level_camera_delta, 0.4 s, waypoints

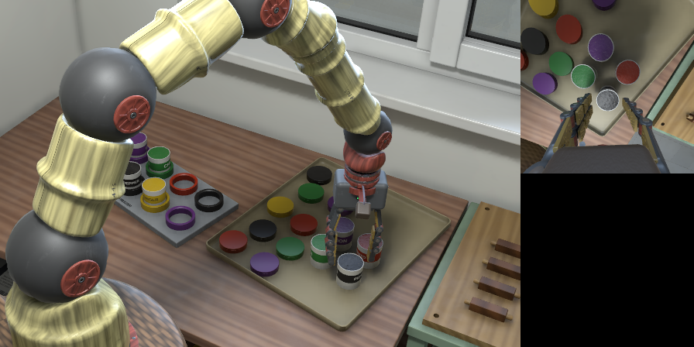R 198 1030 1118, -1 100 -1, 100 1 -1, 63. Base. Camera 1117, 1 60 80, 100 -2 0

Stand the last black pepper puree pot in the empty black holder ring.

R501529500 B500500500
